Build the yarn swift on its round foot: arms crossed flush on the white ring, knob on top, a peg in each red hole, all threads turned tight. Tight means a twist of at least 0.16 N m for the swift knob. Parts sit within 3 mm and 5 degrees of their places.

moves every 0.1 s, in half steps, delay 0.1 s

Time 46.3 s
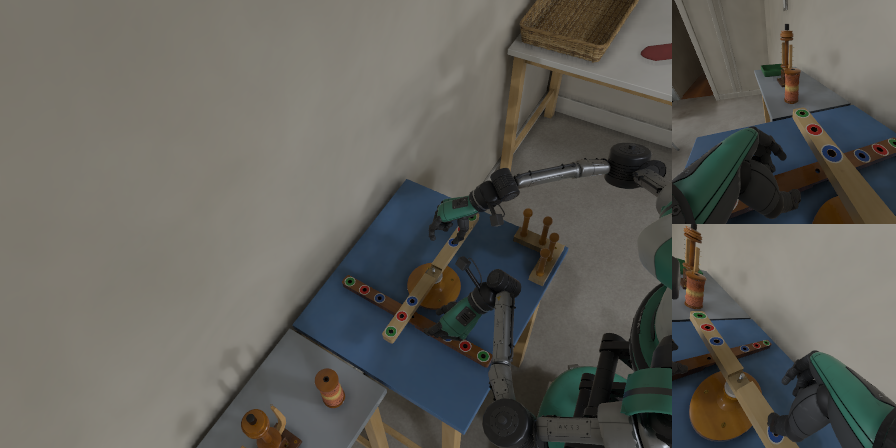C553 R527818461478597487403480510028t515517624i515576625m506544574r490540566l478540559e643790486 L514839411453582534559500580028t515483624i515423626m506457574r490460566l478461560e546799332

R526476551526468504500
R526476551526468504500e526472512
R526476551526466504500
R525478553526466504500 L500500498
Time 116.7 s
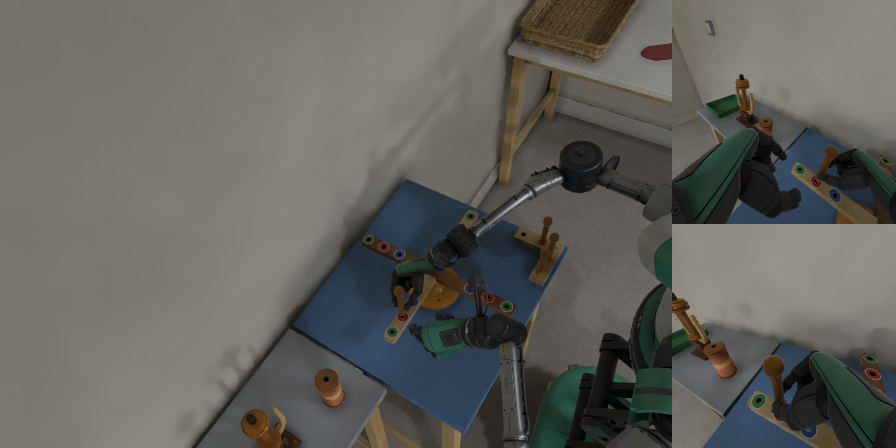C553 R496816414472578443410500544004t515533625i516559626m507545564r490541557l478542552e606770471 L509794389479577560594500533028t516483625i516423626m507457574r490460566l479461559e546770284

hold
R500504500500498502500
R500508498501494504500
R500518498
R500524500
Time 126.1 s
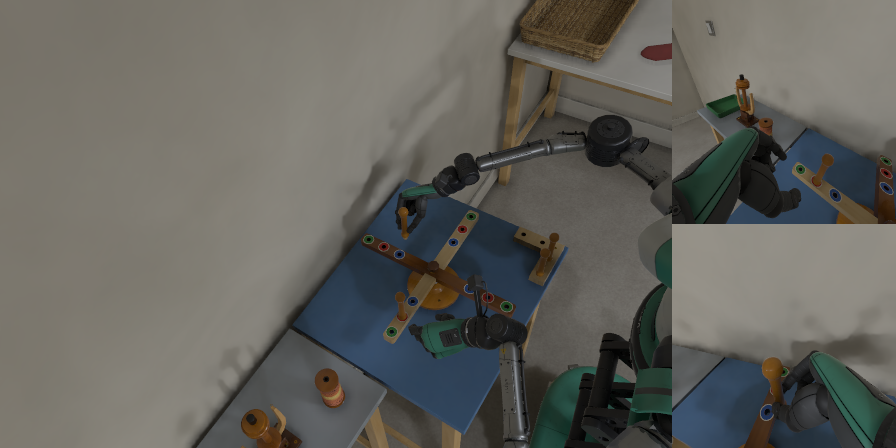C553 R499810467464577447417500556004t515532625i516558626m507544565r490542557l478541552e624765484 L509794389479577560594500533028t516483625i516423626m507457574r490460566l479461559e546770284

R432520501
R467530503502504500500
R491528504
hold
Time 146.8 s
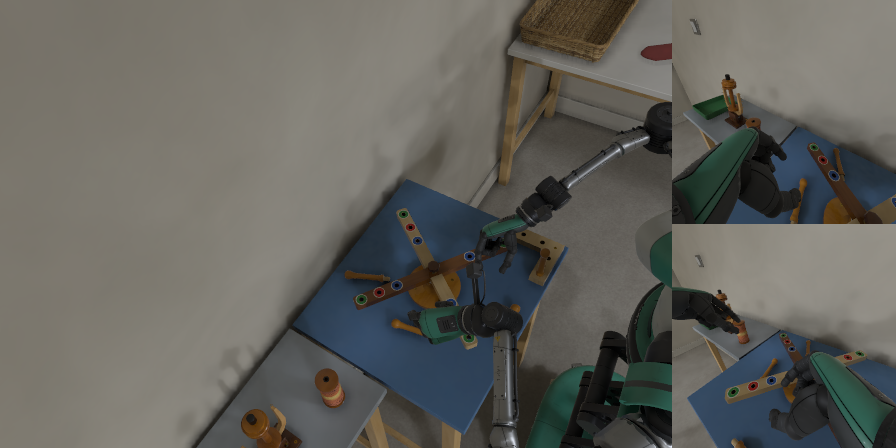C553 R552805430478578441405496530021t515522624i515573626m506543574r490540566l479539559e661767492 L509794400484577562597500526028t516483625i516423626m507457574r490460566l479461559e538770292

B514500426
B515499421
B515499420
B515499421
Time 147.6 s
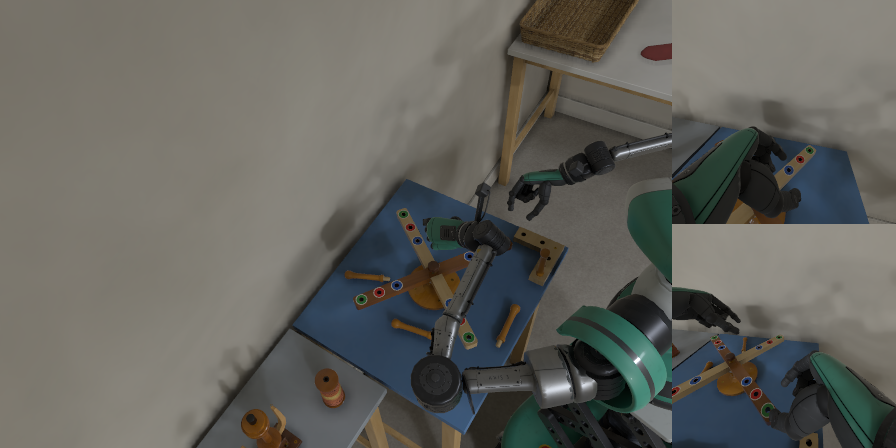C553 R577805469456578455425496566021t515522624i515573626m506543574r490540566l479539559e703767481 L526794458510577563599500484028t516483625i516423626m507457574r490460566l479461559e509770348

B507500464
B504500479
hold
hold
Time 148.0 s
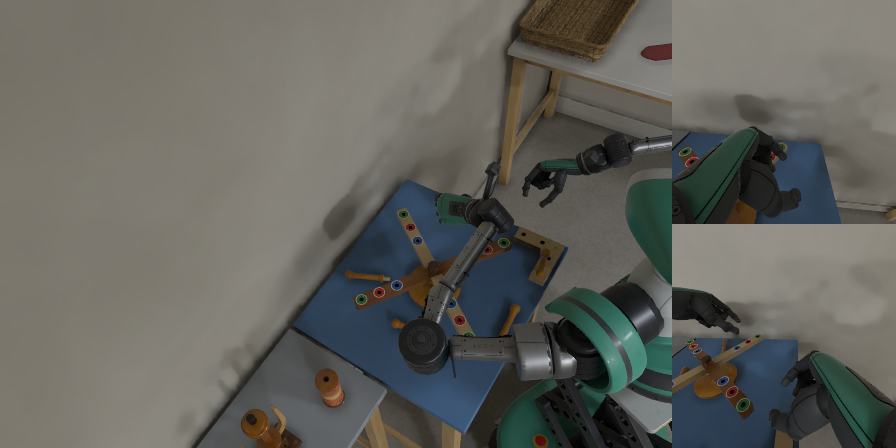C553 R587805477452578460433496574021t515522624i515573626m506543574r490540566l479539559e712767476 L535794473517577562597500474028t516483625i516423626m507457574r490460566l479461559e506770365

hold
hold
hold
R494504511 L488506497497508503500t499498500i499503500
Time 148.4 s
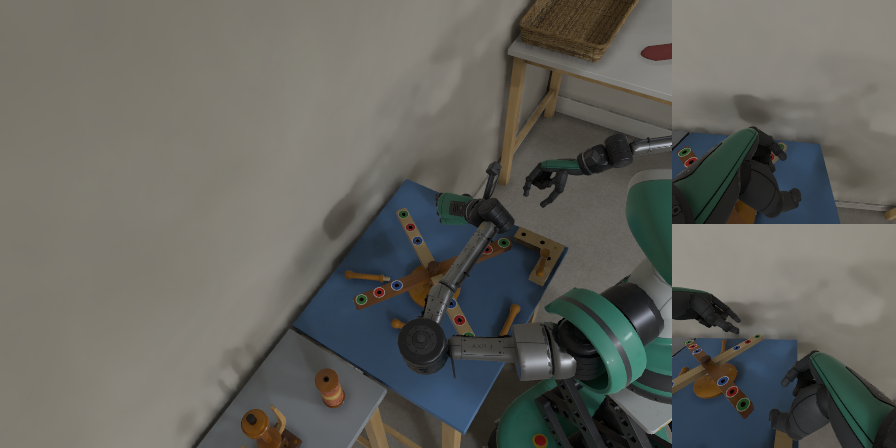C553 R587805477452578460433496574021t515522624i515573626m506543574r490540566l479539559e712767475 L535794472517577562596500474028t516483625i516423626m507457574r490460566l479461559e506770365

R487510522 L473512494496516507500i500503499
R472522543498498500500 L456522488494526511500t500493499i500508499m500500499r500500499l500500499
R460532561 L448528486491532512500t500496500i500503500m500500501r500500501l501500500
R450540577498498500500 L441532487490534516500t500496499i500505499m499500500r500500499
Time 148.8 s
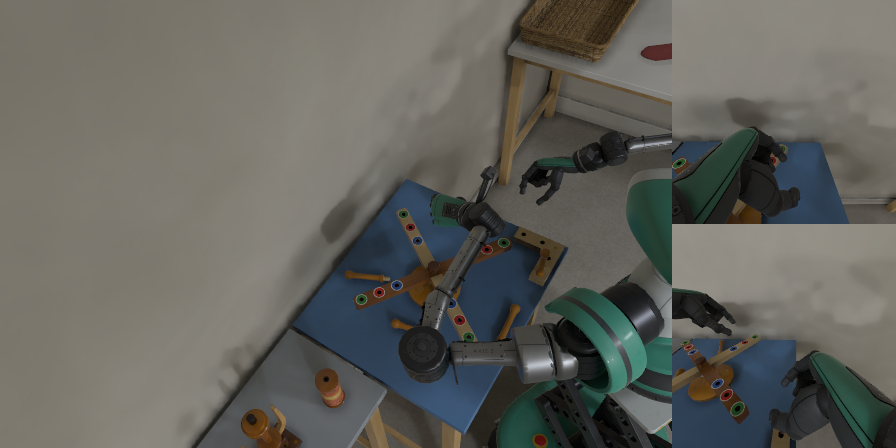C553 R584807482452578460432496573021t515522624i515573626m506543574r490540566l479539559e709768477 L530796471520579558593503464023t515480624i515427625m507457574r490460566l479461559e505770359

R449544583498500500500 L441532487490536516500t500500501i500499500m500500501r500500501l500500501
R449544585498500502500e429520523 L441530487490536516500
R449544585498498502500e428520519 L441530487490536516500t500501500
R448544587498498502500 L441530487490536516500
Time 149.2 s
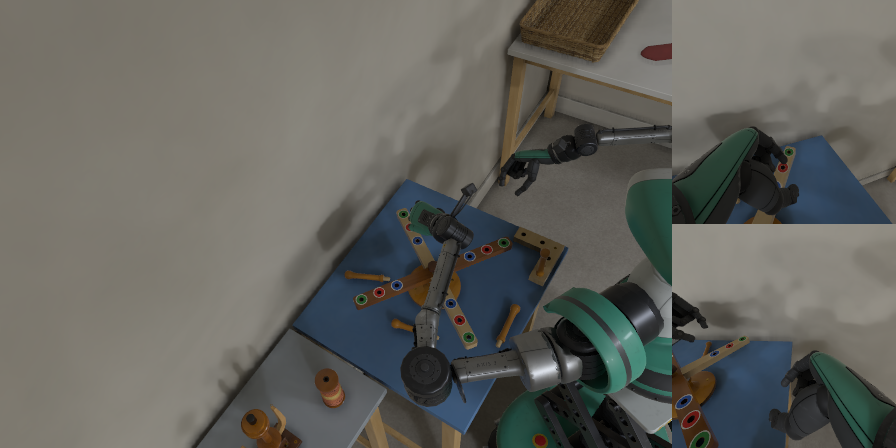C553 R574816498453577457431498573021t515522624i515573626m506543574r490540566l479539559e697772482 L519803468524585546581509442019t515478625i515429625m506457574r490460566l479461560e506770348

R449544585498500500500 L442532485490536516500
R451544581498500500500 L442532485491536514500
R455538574 L441530487492536517500
R466530554500500502500 L443530488492536517500
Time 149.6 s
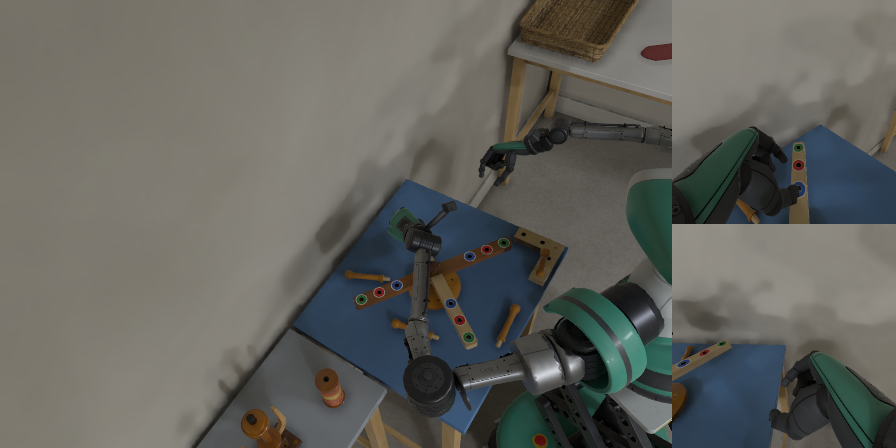C553 R564825515454577455430500572021t515522624i515573626m506543574r490540566l479539559e680779484 L507810465524591534562512423020t515478624i515429625m507457574r490460566l478461560e507769344

R478518534500500500500 L446530486490538516500
R490508516 L446530486490538516500
L444530486490536516500
R500500500 L444532486490536518500
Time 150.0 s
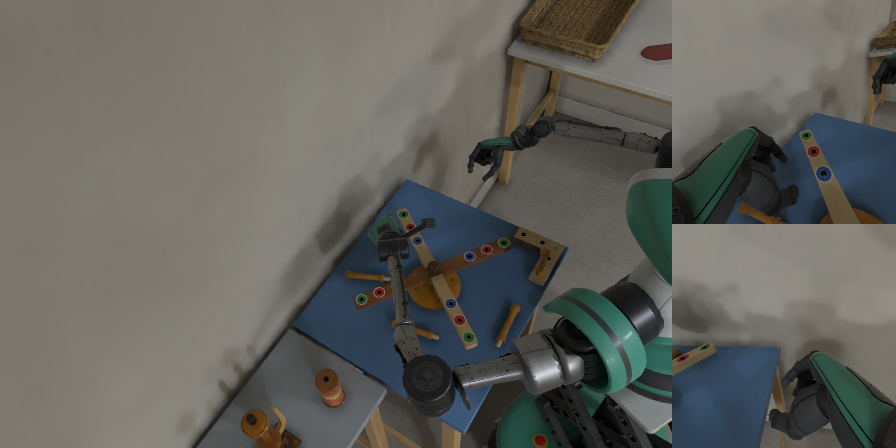C553 R559829523454577455430500571021t515522624i515573626m506543574r490540566l479539559e670783483 L495816462522595522539513409020t515478624i515429625m507457574r490460566l478461560e507770345

L446532486490536518500
L446532486490538516500
L446532486490538516500
L443532488490536516500e496504544
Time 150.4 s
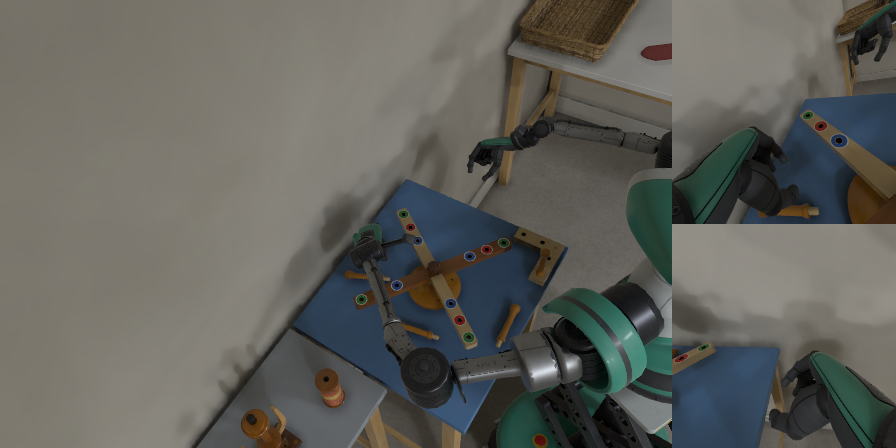C553 R559829523454577455430500572021t515522624i515573626m506543574r490540566l479539559e670783483 L484823458515598511514509401020t515478624i515429625m507457574r490460566l478461560e506772350

L447534488490536516500e501506543
L457538491493532515500
L471546492493526513500
L485546495496516509500
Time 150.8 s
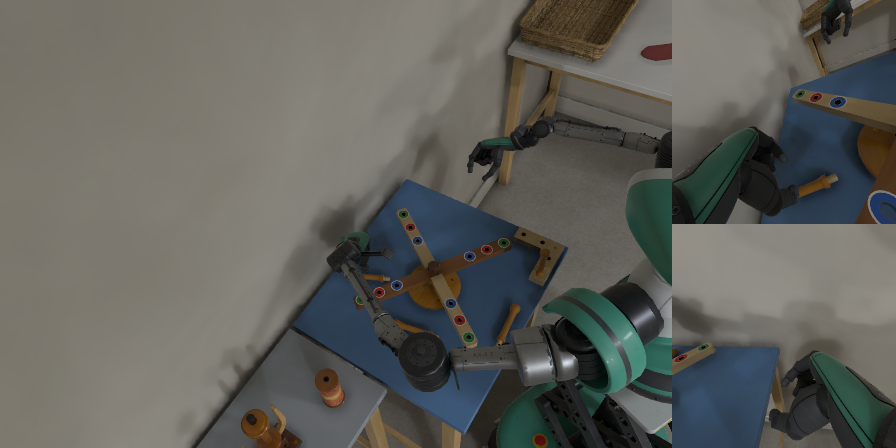C553 R559829523454577455430500572021t515522624i515573626m506543574r490540566l479539559e670783483 L473830456506600502489503401020t515478624i515429625m507457574r490460566l478461560e506774359

L494536499499508506500
L498520500
L500506500500502502500
hold
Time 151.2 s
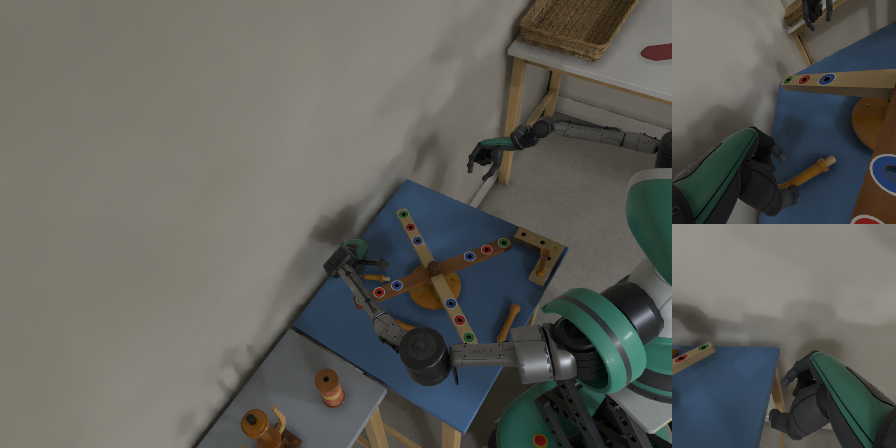C553 R559829523454577455430500572021t515522624i515573626m506543574r490540566l479539559e670783483 L471838455502600500481500402020t515478624i515429625m507457574r490460566l478461560e506777363

L502498500
hold
hold
hold
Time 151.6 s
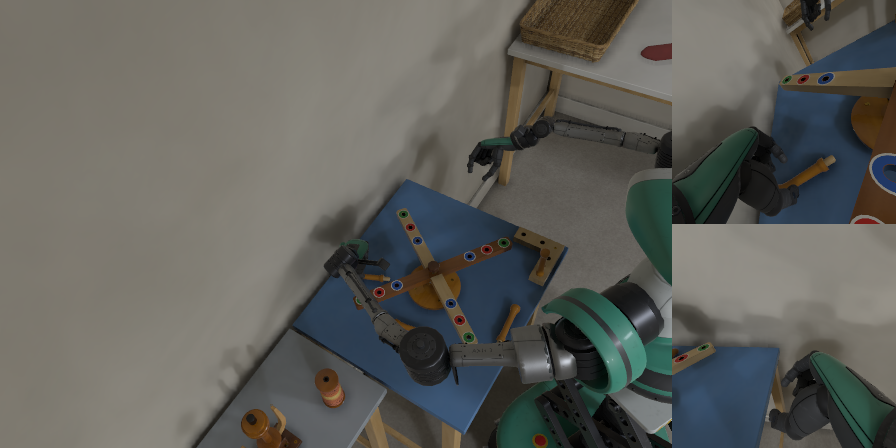C553 R559829523454577455430500572021t515522624i515573626m506543574r490540566l479539559e670783483 L471838455502600500480500402020t515478624i515429625m507457574r490460566l478461560e506777363

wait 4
L502510500t500496500i500504500
L502522498
L502534498t500496500
L500536498t500499500
L500532498t500497499i500504499m500500499r500500499l500500499
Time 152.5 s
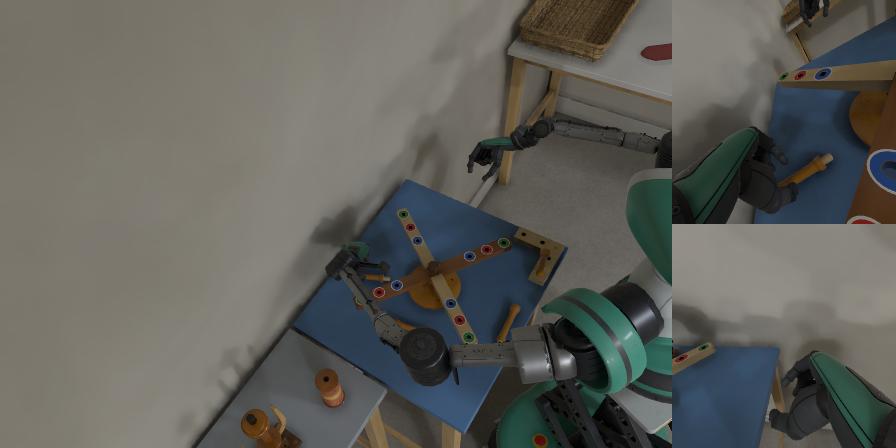C553 R559829523454577455430500572021t515522624i515573626m506543574r490540566l479539559e670783483 L471842455502600500480500402015t515474624i516432625m507457574r490460566l478461560e507779363

L500526498t500499500i500501500m499500500
L500516498t500497500i500503500
L500508500i500502501l501500500
Lt500497500i500503500r500500501
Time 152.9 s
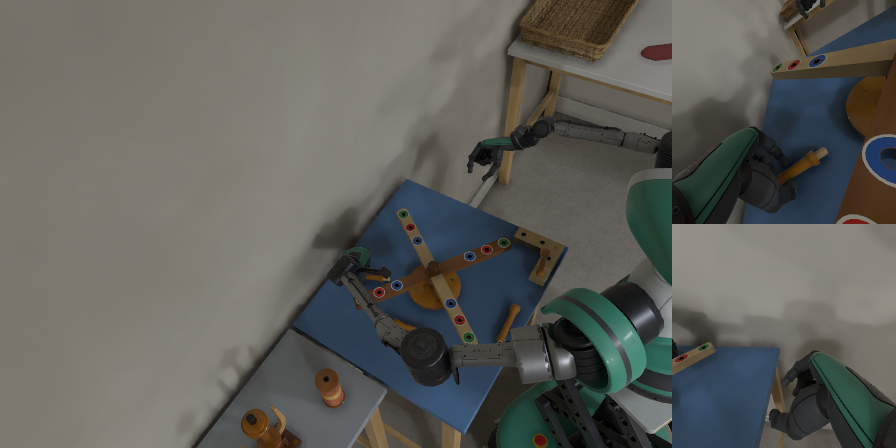C553 R559829523454577455430500572021t515522624i515573626m506543574r490540566l479539559e670783483 L471848455502600500480500402012t515472624i516434625m506457574r490460566l478461559e507781364

Lt500497500i500504500
Li500505500
Lt500497500
Li500505500
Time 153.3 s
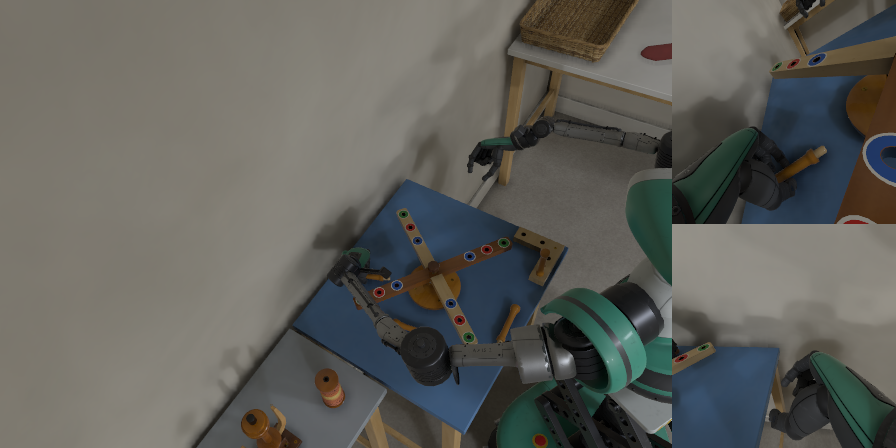C553 R559829523454577455430500572021t515522624i515573626m506543574r490540566l479539559e670783483 L471848455502600500480500402006t516469624i516438626m506457574r490460566l479461559e507781364

Lt499497501
Lt499499500i500503499
Lt500495498i501507497m501500498r500500498l500500499
Lt501491496i501510496m501500497r500500497l500500497
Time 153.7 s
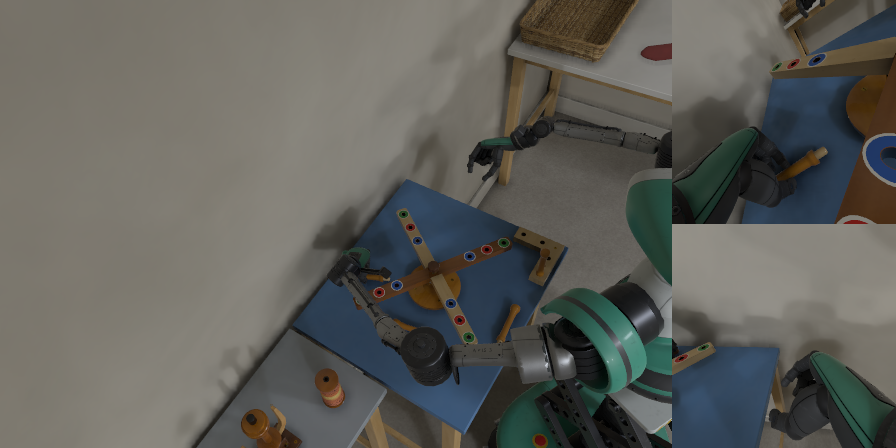C553 R559829523454577455430500572021t515522624i515573626m506543574r490540566l479539559e670783483 L471848455502600500480500402004t515468625i516441626m506457574r490460566l479461559e507781364

L500492498500498502500l501500497
L502476498499498506500t501490497m500500497r500500497
L506454501499496512500i501508498m500500497r500500497l501499497
L511430506500494520500m500500497
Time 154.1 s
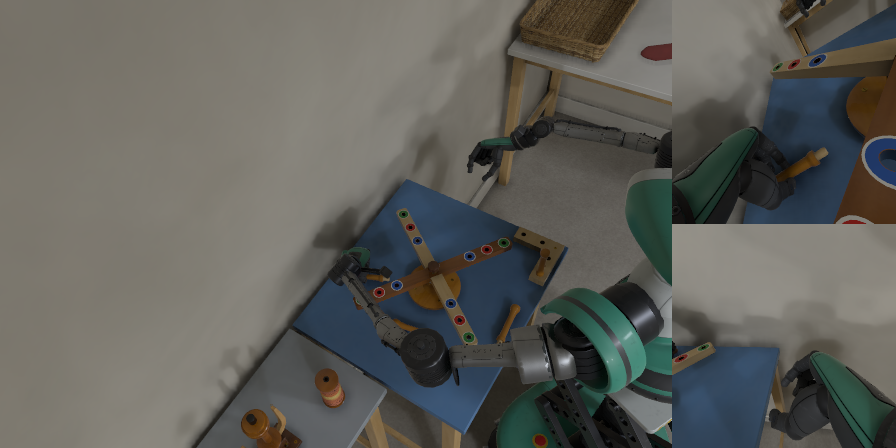C553 R558830523454577455430500572021t515522624i515573626m506543574r490540566l479539559e670783483 L471846454500600499481499402003t515468624i516442625m507456571r490460563l479461556e507780363

L518422510497492530500m500500497r500500497
L526432514496492536500i501509497m500500497r500500497l500500498e496462472
L533446519498492538500e498470483
L534454522498490538500m500500497r500499497l500500498e497476493
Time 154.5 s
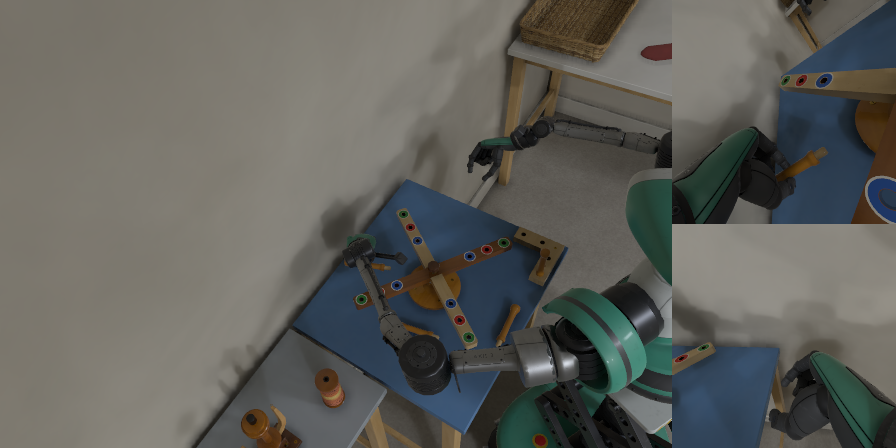C553 R559829523454577455430500572021t515522624i515573626m506543574r490540566l479539559e670783483 L474833456481598497487495401003t515467623i516442626m507456568r491460560l479460554e506773356

L536458522497490540500
L534460522497490540500
L534460524499490541500t502491498m500499498r499499499l500499499
L534462522499490541500
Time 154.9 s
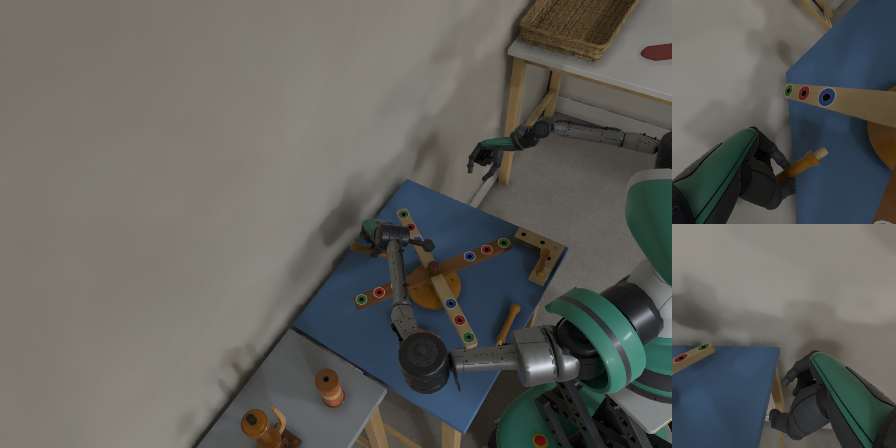C553 R558830523454577455430500572021t515522624i515573626m506543574r490540566l479539559e670783484 L480823461455589494495490401003t515467623i516442625m507456565r491459557l479460552e505770356

L536462524497490540500
L536464524497490540500t501491498m500500499r500498499l500499500
L537468527497490540500
L537472527499490541500
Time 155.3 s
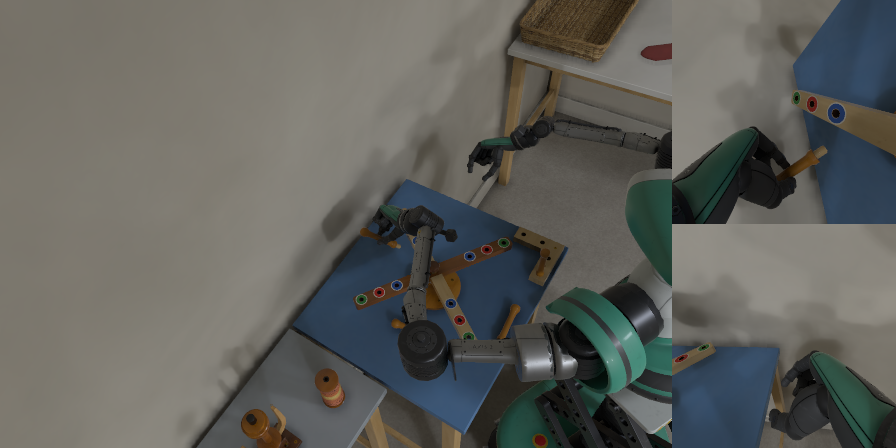C553 R559829523454577455430500572021t515522624i515573626m506543574r490540566l479539559e670783484 L486815465433573489505489401003t516467624i516442625m507455563r490458556l479459551e505769364

L539472527499490541500
L541476527497490540500
L543480530497490540500
L543486530497490540500e527502580
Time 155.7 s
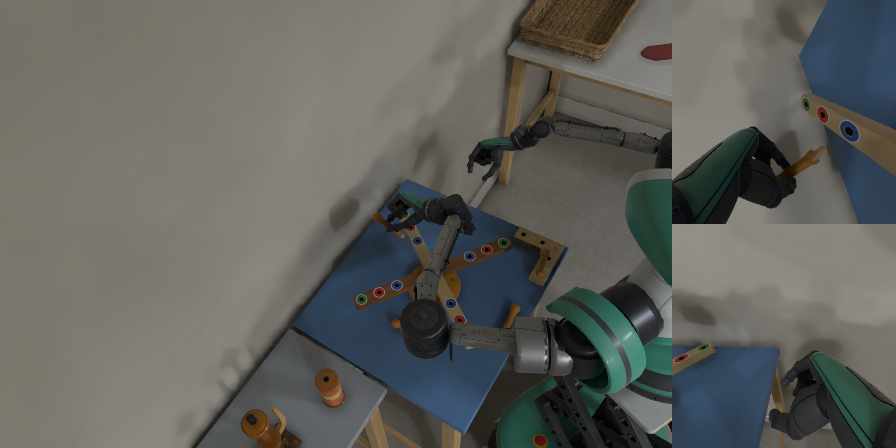C553 R559829523454577455430500572021t515522624i515573626m506543574r490540566l479539559e670783484 L493809471416552483515491401003t516467624i516442625m507455563r490457556l478458551e508770376

L544488532497490540500e533502581
L544490532497490540500e540504580
L543498530497490540500
L539508529498490538500
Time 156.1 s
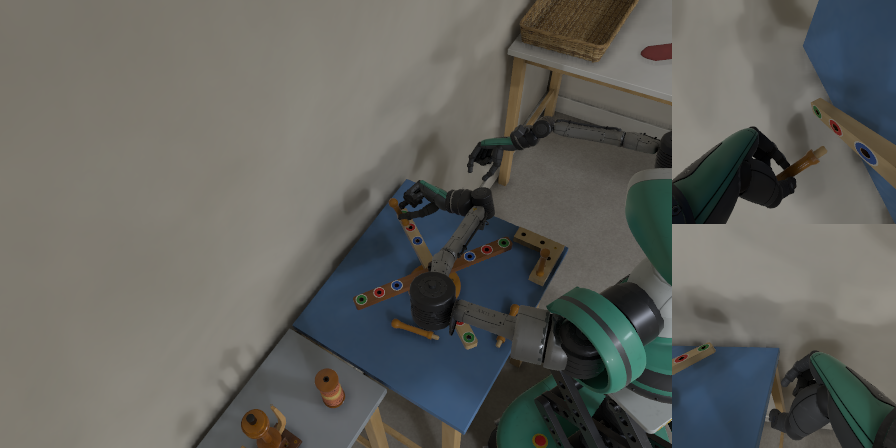C553 R559829523454577455430500572021t515522624i515573626m506543574r490540566l479539559e670783483 L501806477407526476524495403003t516467624i516442625m507455563r490457556l478458551e514771392

L528520521497492530500
L514530511498496520500
L504528501500498510500
hold
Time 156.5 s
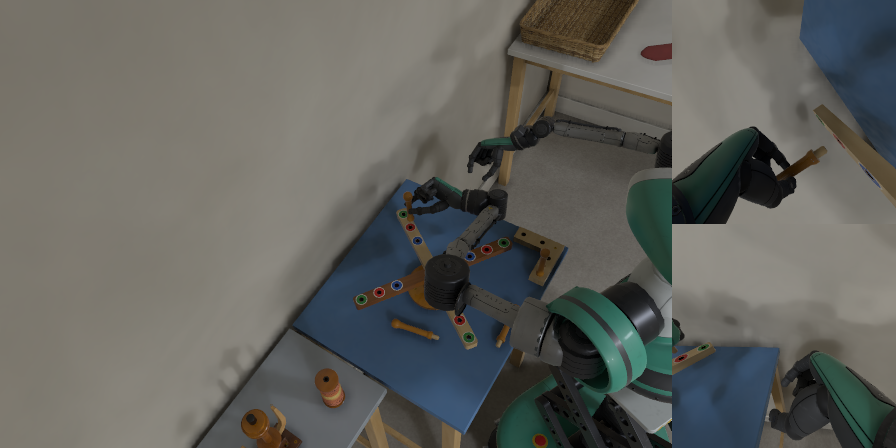C553 R559830523454577455430500572021t515522624i515573626m506543574r490540566l479539559e670783483 L507808481405506470530499405003t516467624i516442625m507455563r490457556l478458551e522775403

hold
L498500500
hold
hold
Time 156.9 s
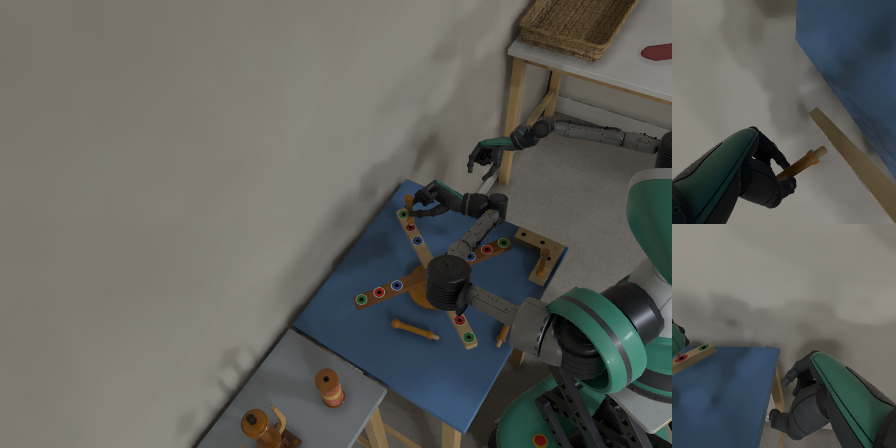C553 R559829523454577455430500572021t515522624i515573626m506543574r490540566l479539559e670783483 L507810481405504470530500405003t516467624i516442625m507455563r490457556l478458551e522776404

L500498500
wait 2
L500504500498500502500
L498510500495500503500
L496510499
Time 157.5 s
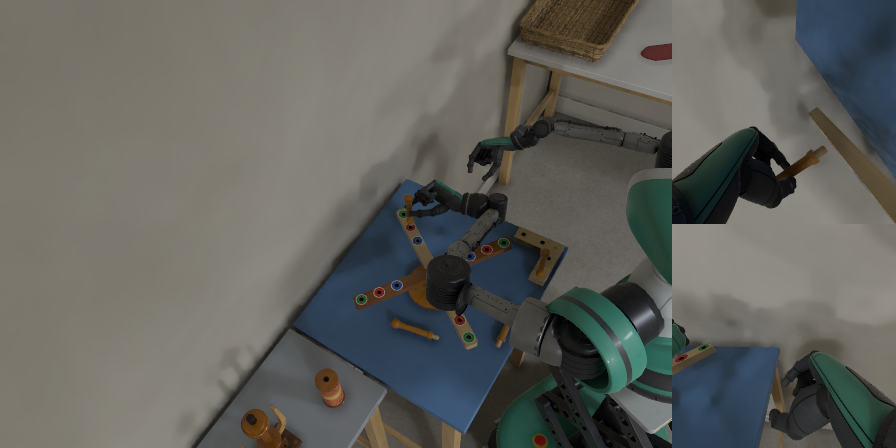C553 R559829523454577455430500572021t515522624i515573626m506543574r490540566l479539559e670783483 L507810481405504470530499405003t516467624i516442625m507455563r490457556l478458551e522776404

L498508500
L500510500
L500512498
L500508498
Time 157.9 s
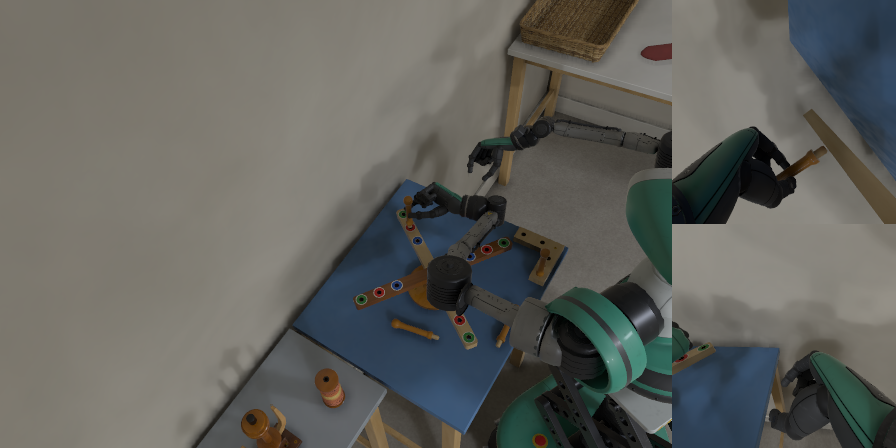C553 R559829523454577455430500572021t515522624i515573626m506543574r490540566l479539559e670783483 L506813481405502470530498405003t516467624i516442625m507455563r490457556l478458551e523778404

hold
hold
hold
L500506500
L500514500
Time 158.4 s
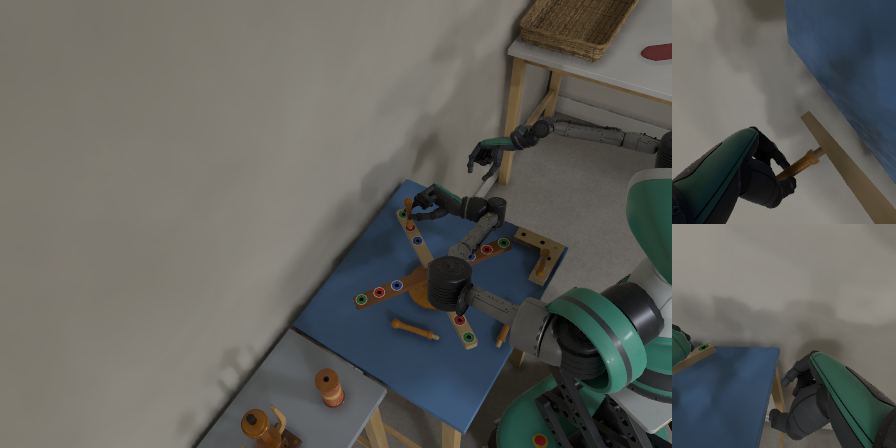C553 R559829523454577455430500572021t515522624i515573626m506543574r490540566l479539559e670783483 L506814481405502470530498405003t516467624i516442625m507455563r490457556l478458551e523778404

L500518500
L500516500
hold
hold
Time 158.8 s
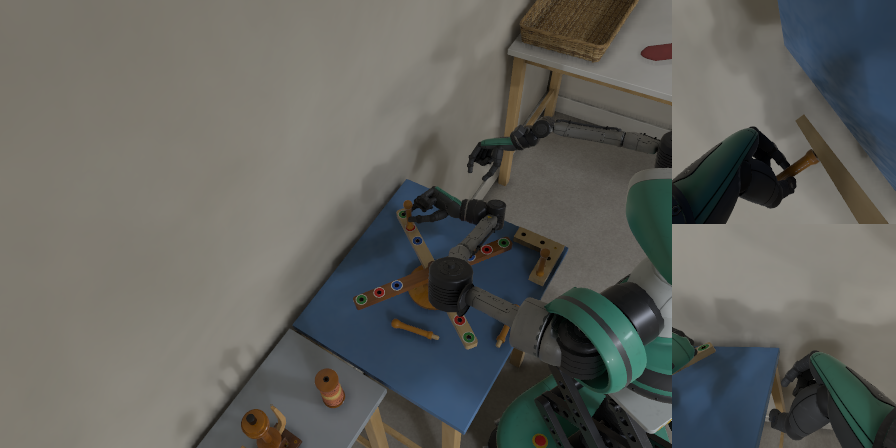C553 R559829523454577455430500572021t515522624i515573626m506543574r490540566l479539559e670783483 L506817481405502470530498405003t516467624i516442625m507455563r490457556l478458551e524780404

hold
Lt500493498i501507498
Lt500498499i500502499
Lt500501500i500499500
Lt500501500i500499500
